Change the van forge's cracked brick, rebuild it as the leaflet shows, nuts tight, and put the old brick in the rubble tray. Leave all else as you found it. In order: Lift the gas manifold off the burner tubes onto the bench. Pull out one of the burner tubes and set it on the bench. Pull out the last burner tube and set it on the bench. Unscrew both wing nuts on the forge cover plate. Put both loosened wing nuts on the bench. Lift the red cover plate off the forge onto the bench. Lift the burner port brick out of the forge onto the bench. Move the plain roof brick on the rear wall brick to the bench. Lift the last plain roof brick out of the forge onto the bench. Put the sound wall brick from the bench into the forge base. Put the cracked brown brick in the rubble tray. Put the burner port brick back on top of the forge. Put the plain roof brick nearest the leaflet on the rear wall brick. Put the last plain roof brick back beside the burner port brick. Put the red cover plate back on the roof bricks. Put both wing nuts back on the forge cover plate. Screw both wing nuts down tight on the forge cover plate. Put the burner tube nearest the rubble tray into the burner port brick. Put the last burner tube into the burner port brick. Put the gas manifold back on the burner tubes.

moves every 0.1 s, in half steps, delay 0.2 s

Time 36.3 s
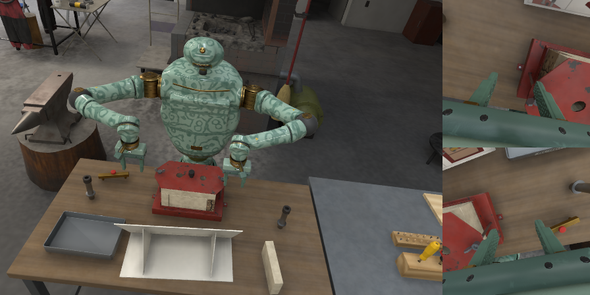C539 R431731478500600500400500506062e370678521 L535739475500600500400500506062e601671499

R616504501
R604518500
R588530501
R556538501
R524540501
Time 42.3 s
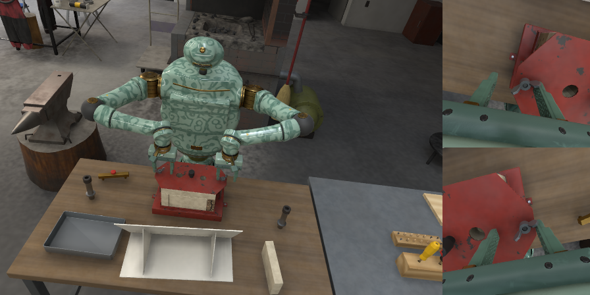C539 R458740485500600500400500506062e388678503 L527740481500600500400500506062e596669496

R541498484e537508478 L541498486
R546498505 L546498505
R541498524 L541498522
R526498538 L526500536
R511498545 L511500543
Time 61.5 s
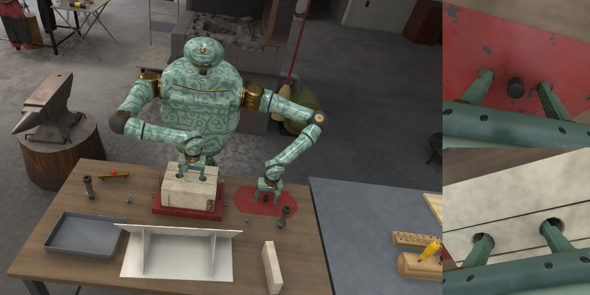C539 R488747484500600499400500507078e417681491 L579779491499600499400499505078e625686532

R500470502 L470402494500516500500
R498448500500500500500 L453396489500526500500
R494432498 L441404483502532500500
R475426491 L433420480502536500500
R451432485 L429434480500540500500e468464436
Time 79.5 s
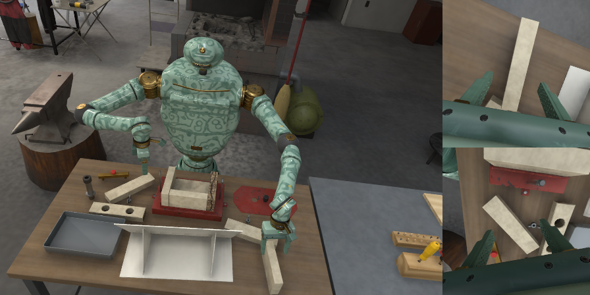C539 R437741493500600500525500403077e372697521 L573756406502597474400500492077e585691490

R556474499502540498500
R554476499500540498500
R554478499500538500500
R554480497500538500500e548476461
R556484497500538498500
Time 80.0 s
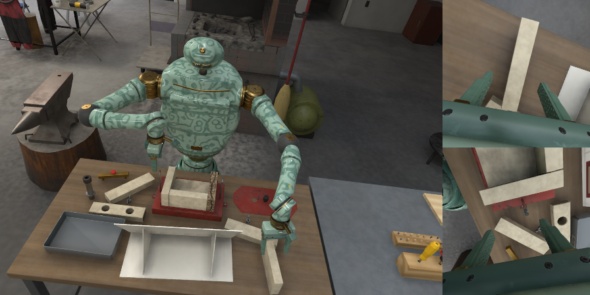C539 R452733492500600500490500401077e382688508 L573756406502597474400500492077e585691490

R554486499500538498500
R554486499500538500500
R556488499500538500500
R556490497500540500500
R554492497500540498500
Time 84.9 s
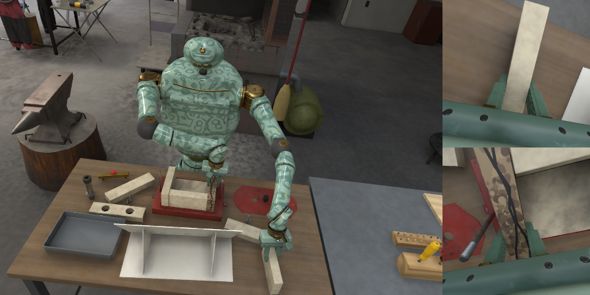C539 R514758488499600500400499506032e444685491 L573768405502597474400500492032e579697489

R500478502 L500478502
R500454502 L496452504
R500424502e492456498 L487422517
R498404502 L478404533
R500400502 L467402550498502500500e566444526
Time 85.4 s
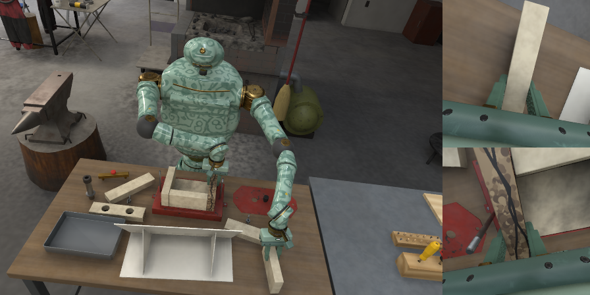C539 R514754488499600500400499506032e444682491 L572764405502597474400500492032e582695489

R492408498498496500500 L458410561498504500500e558446529
R469422488498488500500 L452418571498504502500e552452529
R441440478500480500500 L448426575498504502500
R416458465500472500500 L445432579
R401472458500466500500 L443438582500504500500
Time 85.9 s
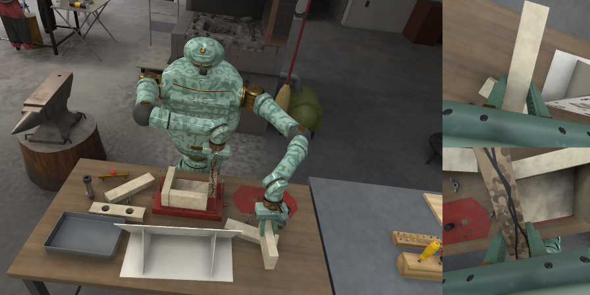C539 R511731487499600499400500503032e439668491 L564741418502596472400500494032e597682496

R391482454500464500500 L441440584498504500500
R389490453500464502500e403526512 L439444586498504500500
R391496452498462502500 L439450588498504500500
R393500454498462502500 L439454590498504500500
R391502454498462500500 L437456590498506500500
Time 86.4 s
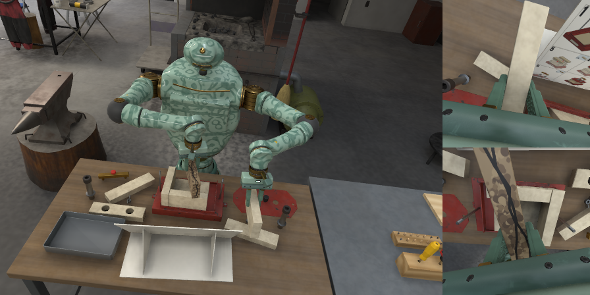C539 R486724476500600500404500474032e415669492 L549725439501596470400500497032e604673501

R391506454500464500500 L435460592498506500500
R391508452500464500500 L433464594498504500500
R391510452498464502500 L435470594498504500500
R391512454498464502500 L434478596498504500500
R393514454498462502500e456540531 L434488596498504500500
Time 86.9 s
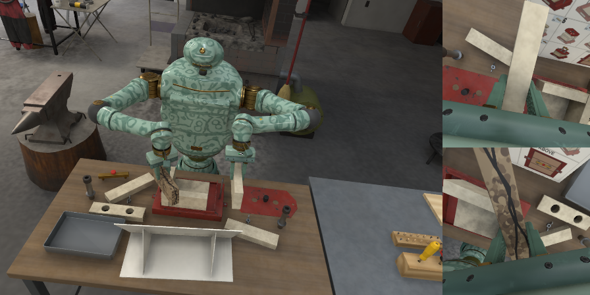C539 R458726464501600500418501443032e395677499 L533715462500595468400500501032e601663502

R395516454498464500500 L437502590498504500500
R395520454498464500500 L447522577498506502500
R395522454498464500500 L463544554498504502500
R397524454498464502500 L482564529
R397526454498464502500 L495580512
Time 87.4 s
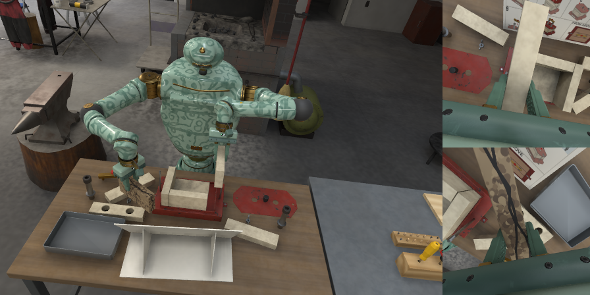C539 R430731451501600500442500419032e384687507 L517714485498594466400500505032e589652497

R399530456498466500500 L500588504
R399534456498466500500 L500592504
R403540458498466500500 L500584504e489572483
R407550457498468502500 L500570504
R422554465498472502500 L502546504
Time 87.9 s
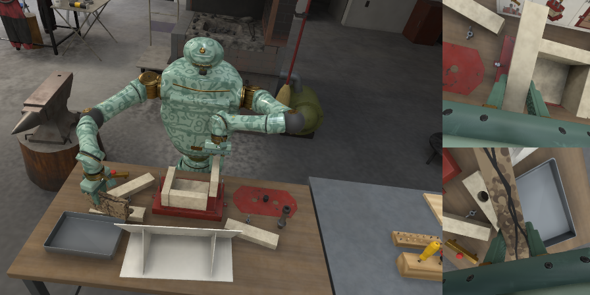C539 R403739439501600500471501404032e383693508 L514735488498594466400500506032e583665490

R447554479498482502500 L502522504
R471542490498490502500
R492520496
R502502498
hold
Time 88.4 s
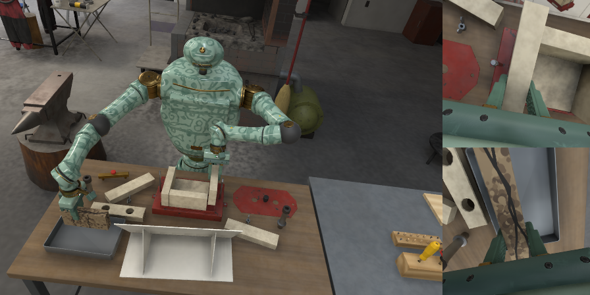C539 R385753432500600501492501400032e391697504 L514746489498594467400499505032e582674489

R502496500498500498500 L500498500498500498500
hold
R500496502 L500496502
hold
hold
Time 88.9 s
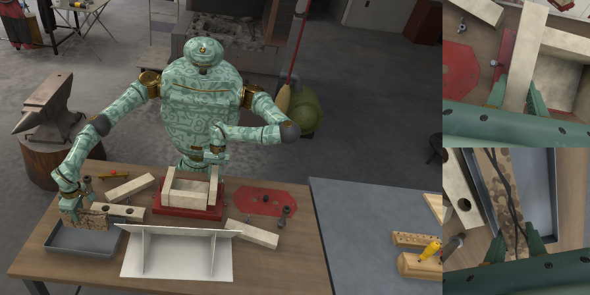C539 R385753432500600500492500400032e391698504 L514746489498594466400500505032e582674488

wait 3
R502498502 L500496504
R502502502 L496498504498502502500
R502506500 L494502504
R500508500 L496504502
R500508502 L498506500
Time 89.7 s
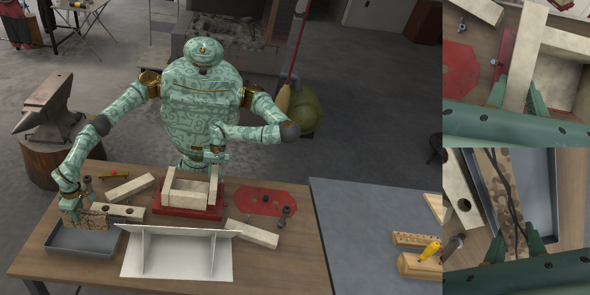C539 R385754432500600500492500400032e391698504 L514746489498594466400500506032e582674488

R500506502 L500506502
R502504502 L500506504
R502504502 L500506502
R500504502 L500506502
R500506500 L502506502
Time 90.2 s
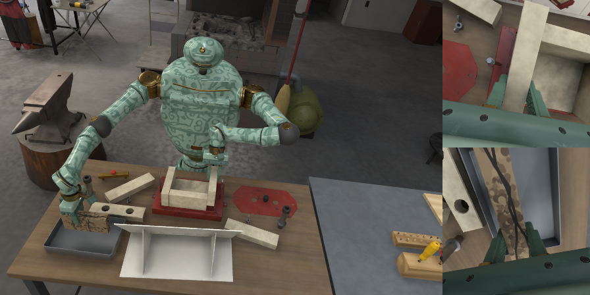C539 R385757432500600500492500400032e392699504 L514749489497594466400499506032e581676488

R500508500 L502506502
R502508502 L502506502
R502506502 L502506502
R500506502 L502506502
R500506502 L502506502
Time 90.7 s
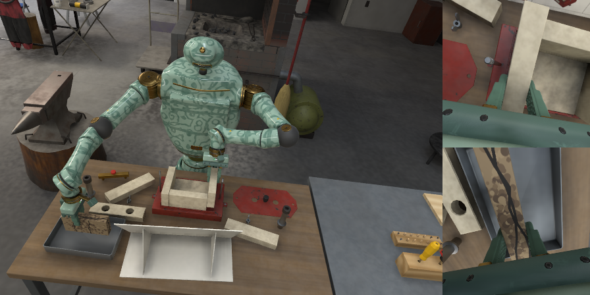C539 R385760431500600500492500400032e392700504 L514751489497594466400499506032e581678488

R500508502 L500504504
R500506502 L500504506
R500506502 L500504506
R500506502 L502506506
R500496502 L500496502
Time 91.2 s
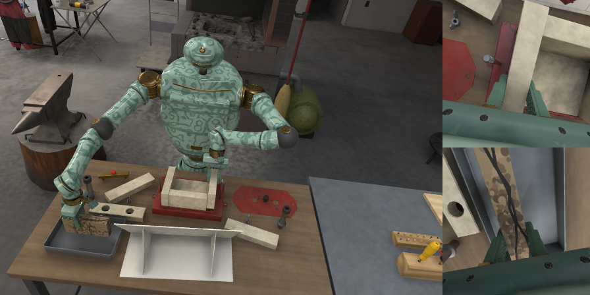C539 R385762432500600500492500400032e393701504 L514753489497594466400499506032e581680488

hold
L500496502
hold
hold
hold
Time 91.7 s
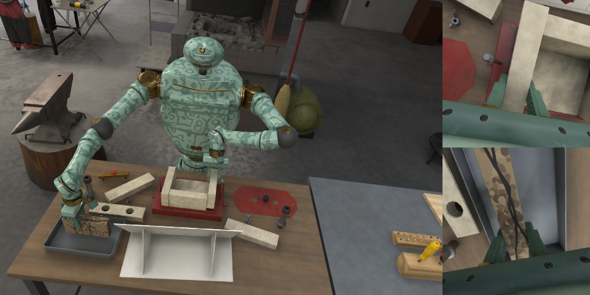C539 R385763432500600500492500400032e393701504 L514753490497594466400499506032e581680488

hold
R502498500 L502496502
R502502500502500498500 L504496502
R502504502 L504498502
R502506502 L504502502
R500508502 L502506504
R500506502 L502508506
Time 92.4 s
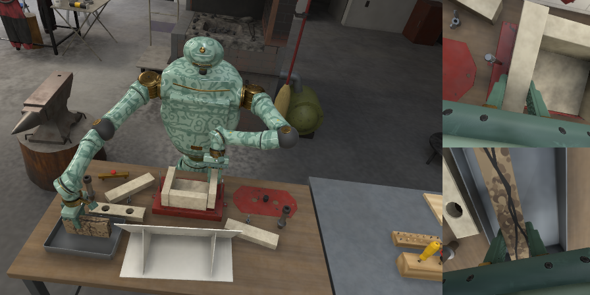C539 R385764432501600501492501400032e395701503 L514753490497594466400499507032e582680488

R500504502 L500508506502498498500
R500504502 L500508502508500498500
R500504502 L500508500510500499500
L502506500510498499500
L500506500510498499500
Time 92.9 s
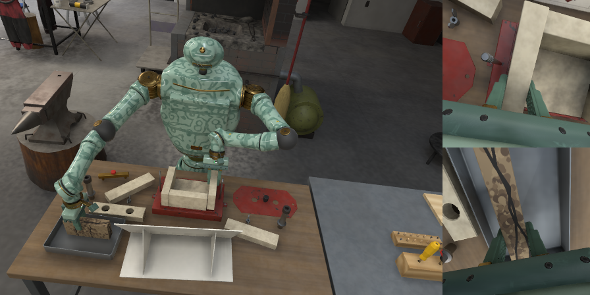C539 R385767432501600501492501400032e396702502 L514755489498594467400500507032e581682488

L500506500508498500500
hold
hold
hold
L500502500504500500500
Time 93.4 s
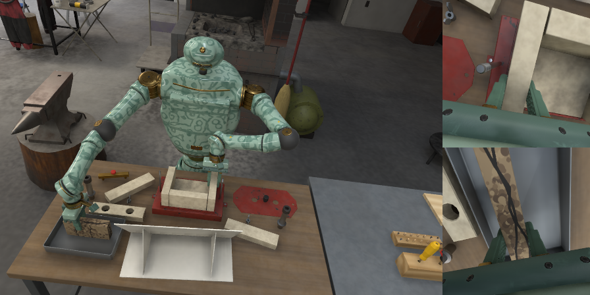C539 R385767432500600500492500400032e396702502 L514757489497596474400499507032e583683489

L502504498506500500500
hold
L502502500504498500500
hold
hold
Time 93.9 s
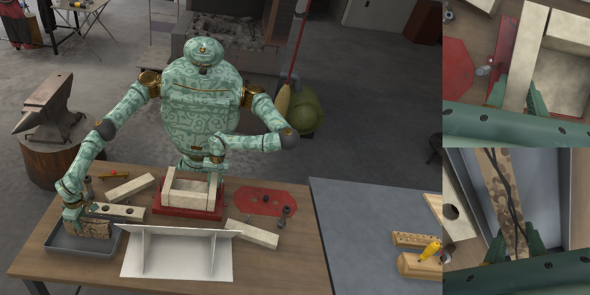C539 R385767432500600500492500400032e396702502 L514757488497597475400499507032e583683489

R500498500500500500500 L500498500500500500500
hold
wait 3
R500496502
hold
hold
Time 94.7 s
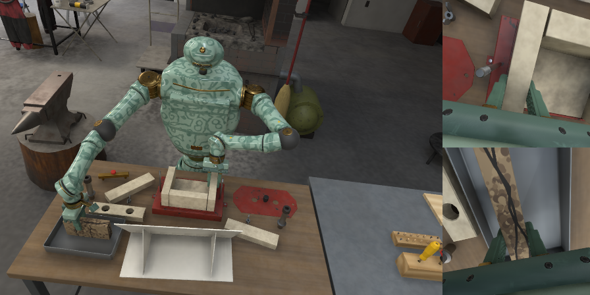C539 R385767432500600500492500400032e396702502 L514757488497597475400499507032e583683489

hold
R500498500500500500540 L500500502500500500540
R500498500500500500540 L500500502500500500540
R500498500500500500540 L500498502500500500532
R500500502500500500524
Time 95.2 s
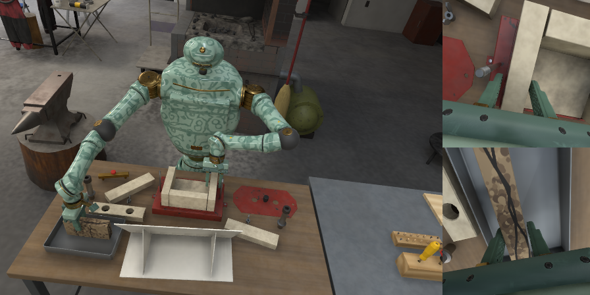C539 R385767432500600500492500400052e396702503 L514757488497597475400499507062e583683489

hold
hold
R502494500 L500496502
R502474502500502500500 L502476502504500500500
R504452504500506500500 L502450502
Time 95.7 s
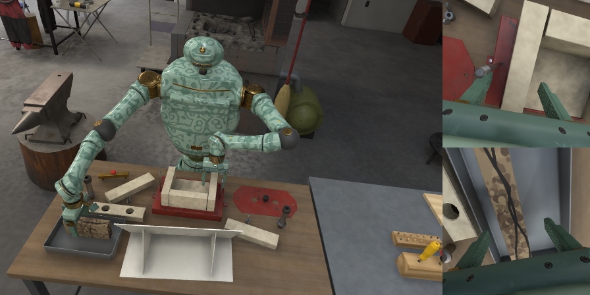C539 R385767432500600500492500400092e396702503 L514757488497597475400499507078e583682489

R509444512500518500500 L500426500502498500500
R517446519500528500500 L500414500
R521458523502534500500 L502414498502504500500
R524472525502536498500 L506422494502510500500
R524484525502536498500 L511442485504520498500
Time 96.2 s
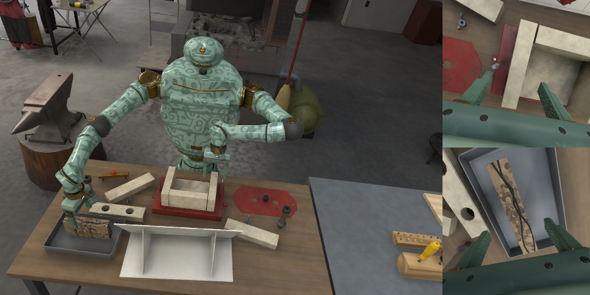C539 R388755434500600500478500403092e389700506 L515741488497597477400499507078e584671490

R524490525502538500500 L517462477504530498500
R524494525502538500500 L520480471506536498500
R526498525500538498500 L524490471506536498500
R524502525500538498500 L522496471506538498500
R523504523502536498500 L522500471504538498500
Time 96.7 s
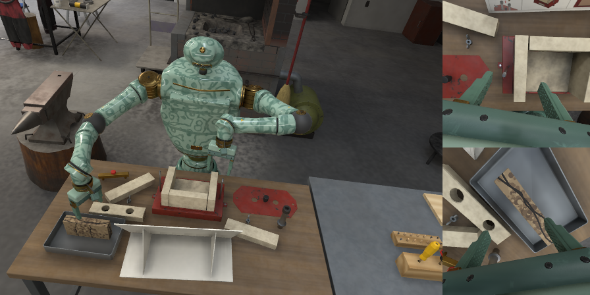C539 R394751440500600500446500416092e383700511 L518730483493598481405499530078e592666495

R521506523502536500500 L522502469504540498500
R523508523502536500500 L524504469504540498500
R524510525500538500500 L524508470504538496500
R524512525500538500500 L524510471504538496500
R524514525502538498500 L522510471502540496500
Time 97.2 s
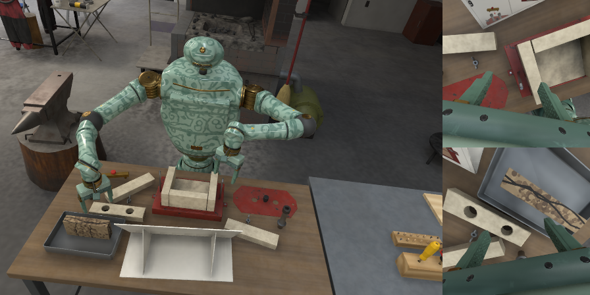C539 R400753446500600500421500438092e379701515 L524730474490599489421499562078e599671498

R523514523502536498500 L524512471502538496500
R521518523500536500500 L524514471502538496500
R523520523500536500500 L524516471502540496500
R524524525500538500500 L524516471502540496500
R524528525500538500500 L524518471502538494500
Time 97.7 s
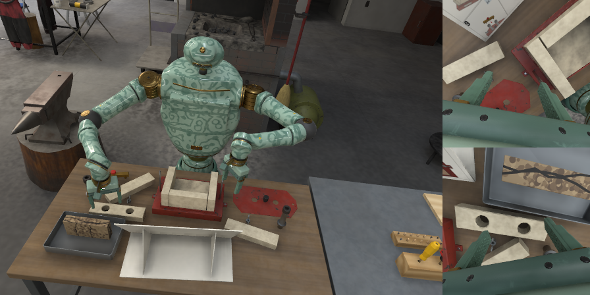C539 R406757452500600500405500469092e377702518 L531734466490599495448499585078e601677499

R521532523500536498500 L524522471502538494500
R521538521502534498500 L524522469500538494500
R517542517502526500500 L526526468500538494500
R511538511500516500500 L526528468500538494500
R504524506500508500500 L524532469500538496500
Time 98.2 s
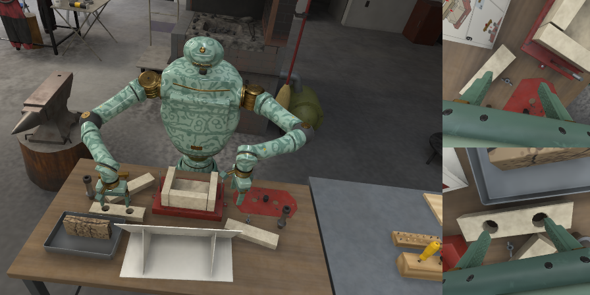C539 R412766458500600501400500501092e376705520 L537739458494600499481500598078e600682498

L524538471500540496500
R500500502 L524546469500540494500
L524556469498538494500
L520572473498532496500
L517586479498526496500
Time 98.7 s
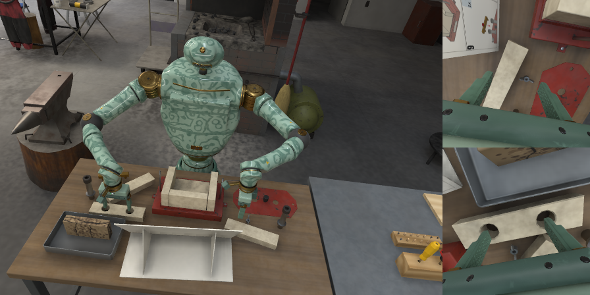C539 R413771459500600501400500507092e377707520 L544750449498600501517499599078e598689497

L511578489498514498500
L504558498
L500530502498500500500
hold
hold
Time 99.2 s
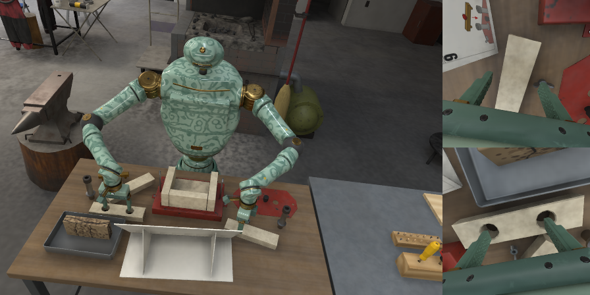C539 R413771459500600501400500507092e377707520 L547768445500600501532499595078e594700497

L500498500
R500502500
R500516502
R500532502498498500500
R500538502
R500532500
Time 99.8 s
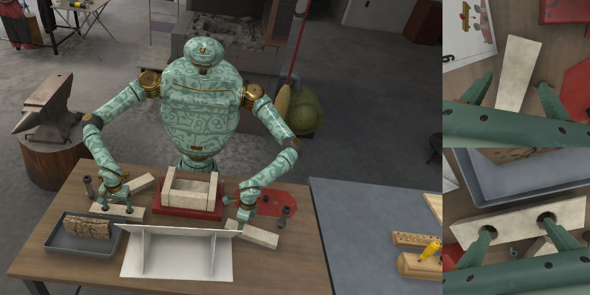C539 R413773459500600501400500507092e377708520 L547768445500600500532500595078e594700497

R500518500
hold
hold
hold
R500500502500500500460
R500500502500500500460
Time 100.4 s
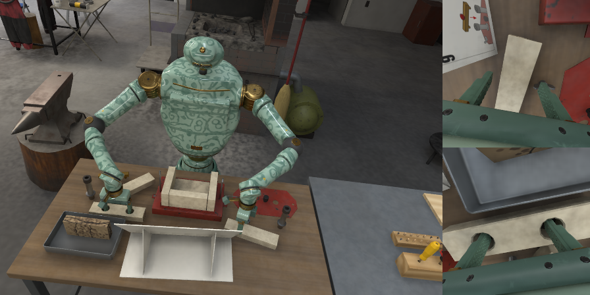C539 R413779459500600500400500506092e378711521 L547768445500600500532500595078e594700497

R500498500500500500460
R500498500500500500490
R500498500500500500490
R500498502500500500490
R500490502
R500476502
R500452500
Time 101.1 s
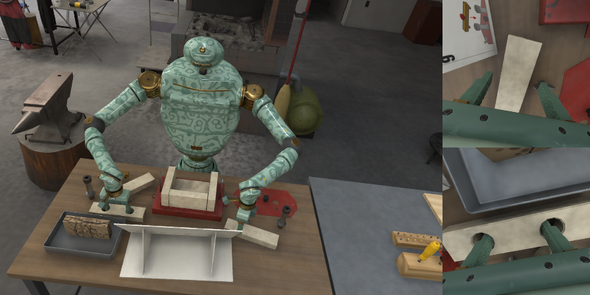C539 R413779459500600500400500506078e378711521 L547768445500600500532500595078e594700497

R500426500
R504408502
R508400504
R527402508
R549408517
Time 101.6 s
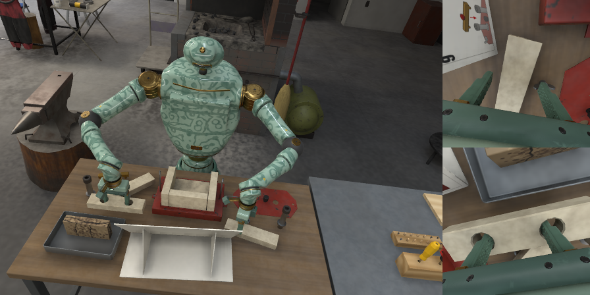C539 R413762459500600500400500506078e375705521 L547768445500600500532500595078e594700497

R570418524
R584426529
R594438530
R598448534
R602454534
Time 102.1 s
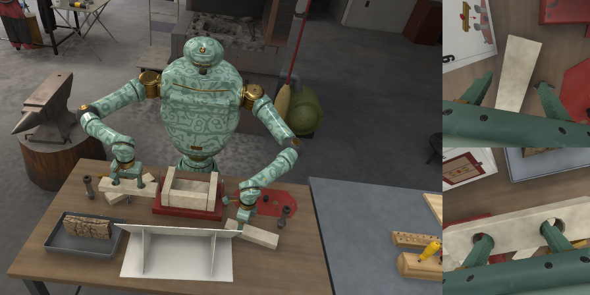C539 R429741464500600499400500506078e376694515 L547768445500600500532500595078e594700497

R602460536
R604466536
R606474538
R608480538e575480455
R606486536e580486459
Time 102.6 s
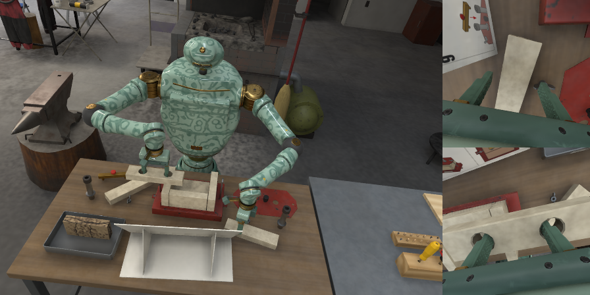C539 R455732473500600500400500506078e388685504 L547768445500600500532500595078e594700497

R606496536e584492463
R602510536e586500469
R586526531
R559542522
R533552512
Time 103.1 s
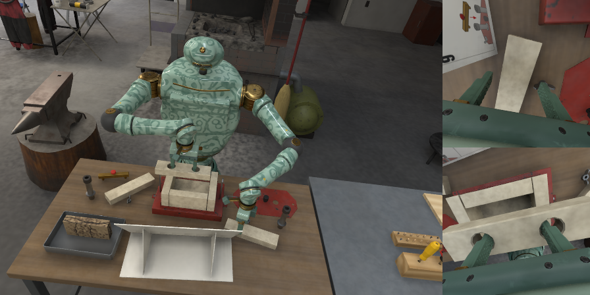C539 R483731482499600500400499506078e409681493 L547768445500600500532500595078e594700497

R510552503
R502538502
R498516502
hold
hold
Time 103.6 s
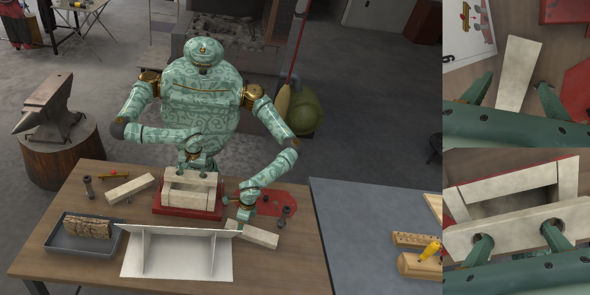C539 R489743484500600500400500506078e417689492 L547768445500600500532500595078e594700497

R500498500
R500504500500502500500 L514500497
R500514500 L537502488
R500518500e502522502 L551510483
R500516500498500500500 L549520485
R500510500 L533528490
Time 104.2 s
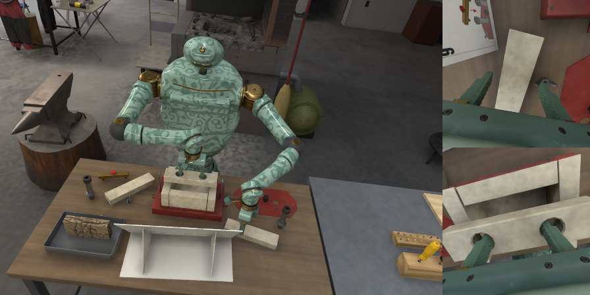C539 R489745484500600500400500507078e417691492 L550769444500600500532500595078e595700498

L518534495
L504530500
L500516502
hold
R500500502
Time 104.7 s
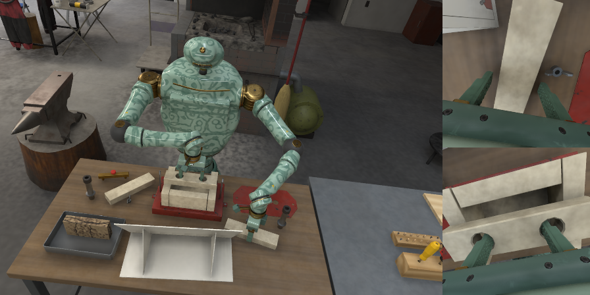C539 R489747484500600499400500507078e417693493 L558776442500600500532500595078e596704500

hold
R500498500500500500500
hold
hold
hold
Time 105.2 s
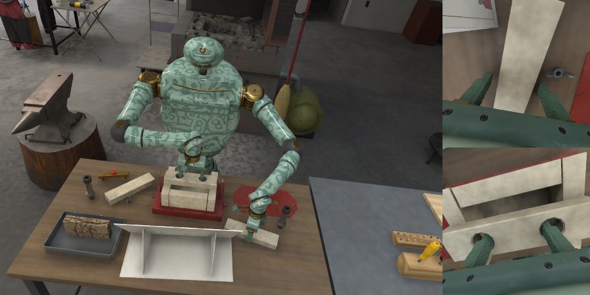C539 R489747484500600500400500507078e417693492 L558776442500600500532500595078e596704500

R500498502500500500514 L500498500498500500460
L500498500498500500460
L500500502500500500460
L500500502500500500490
L500500502500500500490
R500482500 L500500502500500500490
R500456502
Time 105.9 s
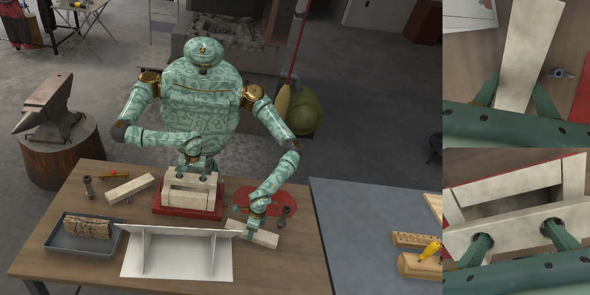C539 R489747484500600500400500507092e417693492 L558776442500600499532501595055e596704500

R494442504498494500500 L500488502
R484444507500484500500 L500472502
R474456508500472502500 L498440500
R467468510500464502500e472492506 L494408500500498500500
R463480512500462500500 L484390505
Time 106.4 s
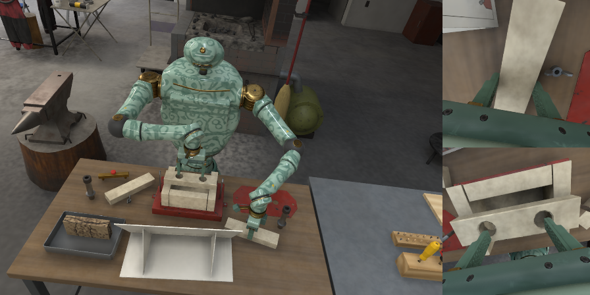C539 R487737484500600499400500502092e415686492 L558774442500600499532501595055e597703500

R463486512502460500500 L471386510500498500500
R463490512500460500500 L453394517500496500500
R465492512500460502500 L435404524502492500500
R465494512500460502500 L418420531502492500500
R463496512500460500500e469518516 L406434534500490500500
